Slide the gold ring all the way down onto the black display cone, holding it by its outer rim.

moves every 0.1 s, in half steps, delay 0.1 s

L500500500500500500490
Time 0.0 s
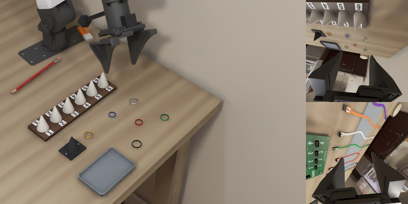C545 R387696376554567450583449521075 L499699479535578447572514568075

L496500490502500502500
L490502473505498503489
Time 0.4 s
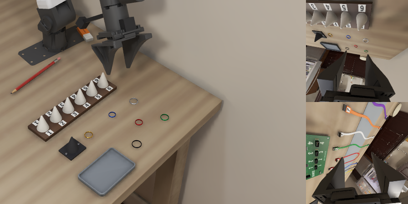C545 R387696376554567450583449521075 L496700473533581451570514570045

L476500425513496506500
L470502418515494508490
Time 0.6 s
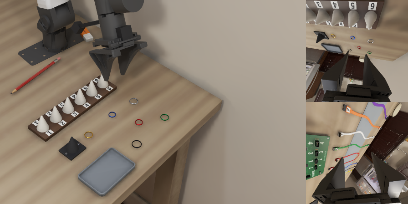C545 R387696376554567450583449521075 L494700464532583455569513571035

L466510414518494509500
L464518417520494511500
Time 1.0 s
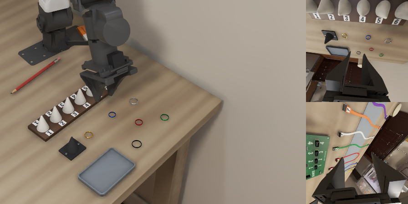C545 R387696376554567450583449521075 L487704448527590466565509575034

L474536454522494511500
L480540467522494511500
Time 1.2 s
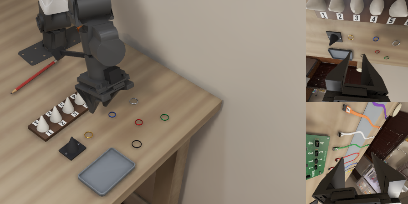C545 R387696376554567450583449521075 L485708443524593472563507577034

L489538482515496508500
L496532490509498503500
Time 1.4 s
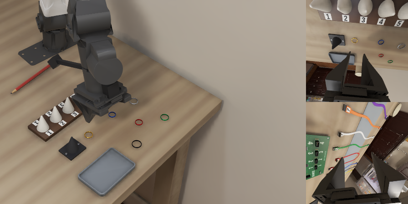C545 R387696376554567450583449521075 L484711442522594475562506578034

L499522496
hold
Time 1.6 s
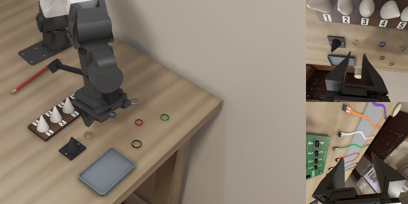C545 R387696376554567450583449521075 L484712442521595477562505578034

L499508496
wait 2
L496512499
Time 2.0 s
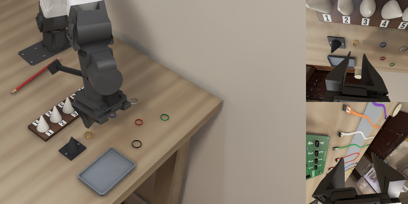C545 R387696376554567450583449521075 L484713442521595477562505578034

L490522500504498499500
L486530502
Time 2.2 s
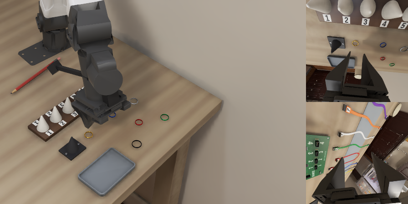C545 R387696376554567450583449521075 L483713441521595477562505578034

L488532502
L492534501502498498500
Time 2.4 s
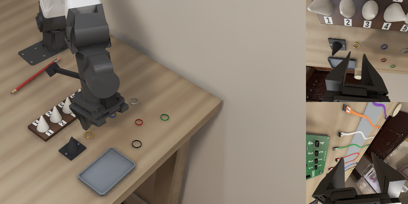C545 R387696376554567450583449521075 L482715442521595477562505578034

L496534499502498498496
L498536498
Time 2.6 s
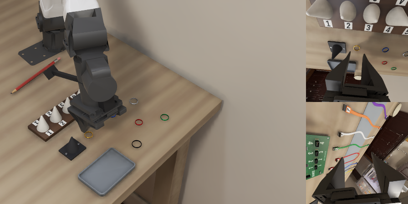C545 R387696376554567450583449521075 L481718441522595477562505579031

L500532498
L500530502
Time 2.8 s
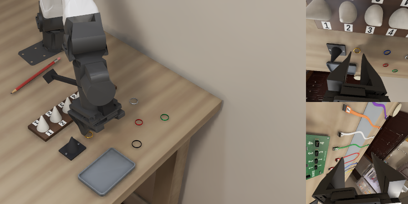C545 R387696376554567450583449521075 L481721441522595477562505579030

L500526502
L498520502
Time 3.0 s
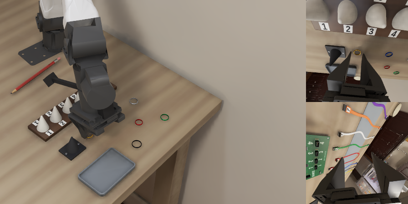C545 R387696376554567450583449521075 L481722441522595477562505579030

L500518502
hold
hold
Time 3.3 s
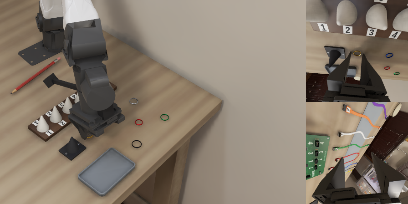C545 R387696376554567450583449521075 L481722441522595477562505579030

L498518502502498500486
hold
hold
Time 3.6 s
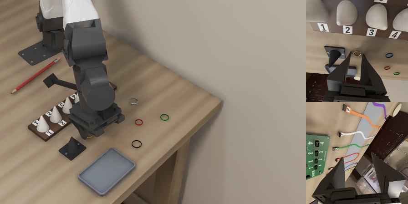C545 R387696376554567450583449521075 L481722441522595477561505579021

L500518502502500500500
hold
L498518502502500500495
hold
L498518502
hold
L498510502
L498484498500500498500
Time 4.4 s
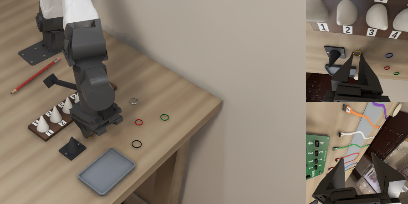C545 R387696376554567450583449521075 L481722441522595477561505579019

L495456493
L490428485498508498500
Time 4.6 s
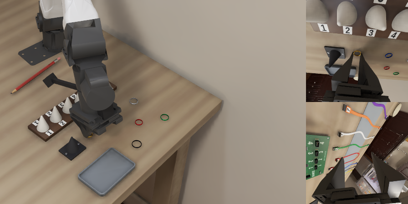C545 R387696376554567450583449521075 L480719441521596480562503579019

L485414472494516499500
L478420465496526499500
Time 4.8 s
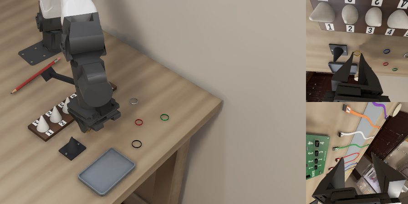C545 R387696376554567450583449521075 L479713440520595478565503576019

L472434462500532498500
L470454462500536500500
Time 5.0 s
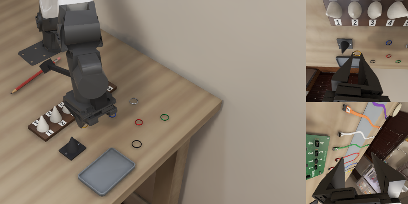C545 R387696376554567450583449521075 L477706436519595475572503569019

L473480468502538500500
L476510480504538501500
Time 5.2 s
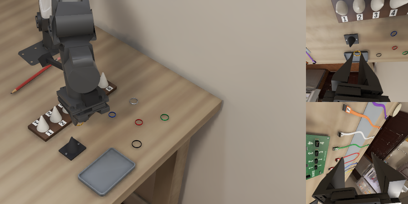C545 R387696376554567450583449521075 L474703432516595472582503557019

L479528485504536501500
L486534488502528502500
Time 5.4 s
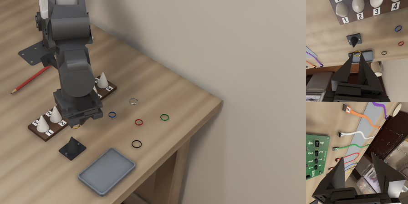C545 R387696376554567450583449521075 L473706431513595472588502548019

L489532492500520500500
L492526499
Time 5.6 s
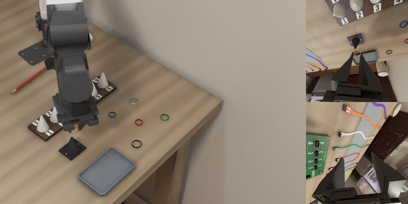C545 R387696376554567450583449521075 L473707430513595470590502544019

hold
hold
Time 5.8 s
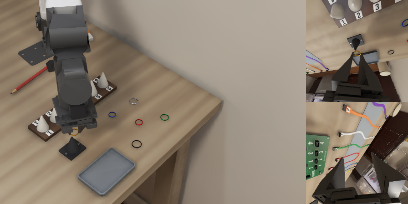C545 R387696376554567450583449521075 L473708430513595470590501543019

L492512499
L491512497
L488516490503502504500
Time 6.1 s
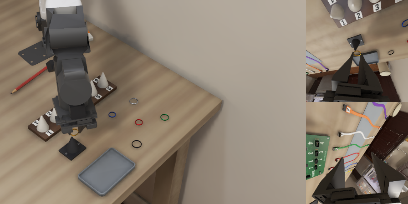C545 R387696376554567450583449521075 L473708430513595471590501543019

L485522484503502506500
L486532488503500506500
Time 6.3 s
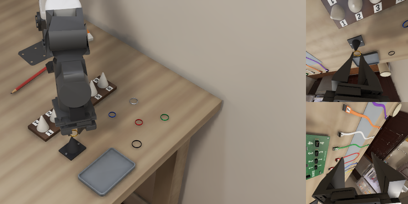C545 R387696376554567450583449521075 L472710430511595472590502543019

L491534495501500504500
L493532497
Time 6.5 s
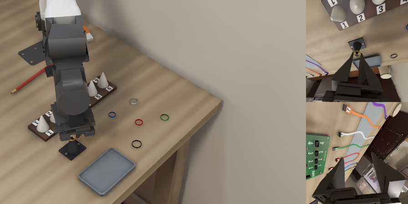C545 R387696376554567450583449521075 L472713429511596473590502543019

L492530501
L492528503
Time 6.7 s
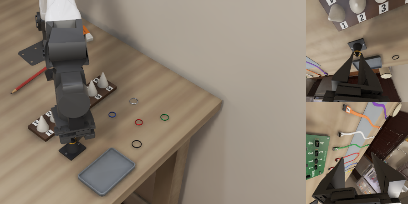C545 R387696376554567450583449521075 L472715429511595472590502543019

L492526503
L492522501
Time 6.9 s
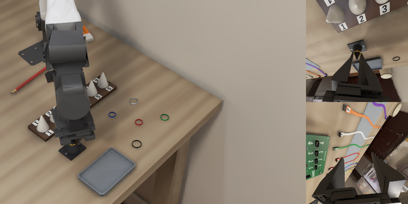C545 R387696376554567450583449521075 L472716429511595472590502543019

L492520501
hold
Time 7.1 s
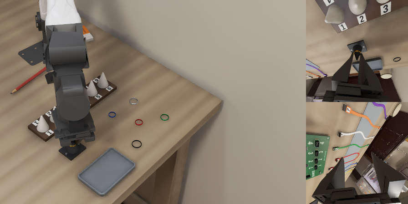C545 R387696376554567450583449521075 L472716429511595472590502543019

hold
L492518501505502503519
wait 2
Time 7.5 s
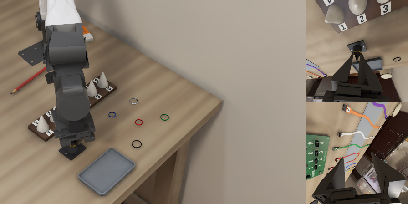C545 R387696376554567450583449521075 L471717430511596473590502543038

hold
L494502499500500502500
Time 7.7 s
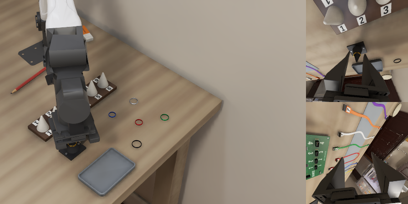C545 R387696376554567450583449521075 L471717430511596473590502543038

L492476499
L490444504
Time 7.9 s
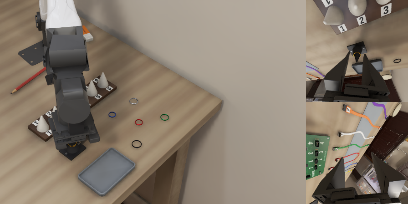C545 R387696376554567450583449521075 L471716430511596474590501543038

L488412514
L484392525
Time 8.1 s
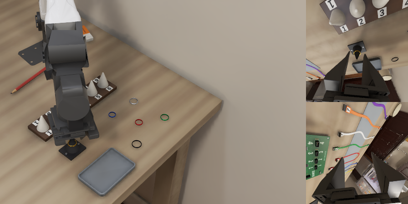C545 R387696376554567450583449521075 L470708432510596476590501543038

L481398533
L481418535
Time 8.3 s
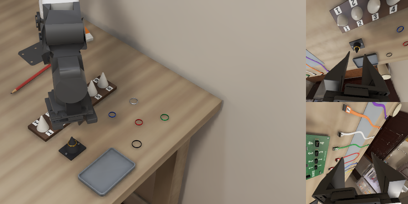C545 R387696376554567450583449521075 L469701435511596475590502543038

L486452525
L491474509
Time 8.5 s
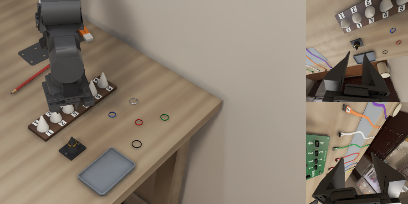C545 R387696376554567450583449521075 L468696438510596474590502543038

hold
hold
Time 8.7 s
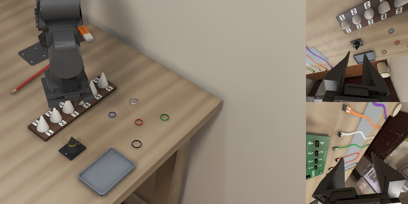C545 R387696376554567450583449521075 L468696438510596474590502543038

hold
hold
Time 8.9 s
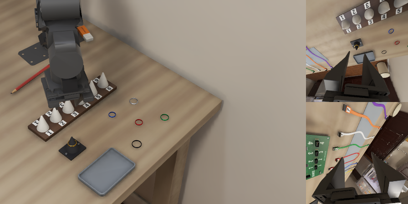C545 R387696376554567450583449521075 L468696438510596474590502543038

hold
hold
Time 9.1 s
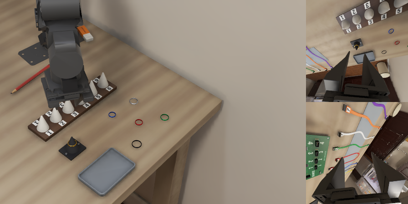C545 R387696376554567450583449521075 L468696438510596474590502543038

hold
hold
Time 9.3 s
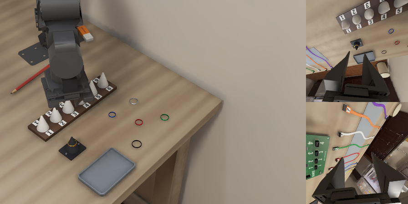C545 R387696376554567450583449521075 L468696438510596474590502543038

hold
hold
hold
hold
hold
hold
hold
L496488501
done
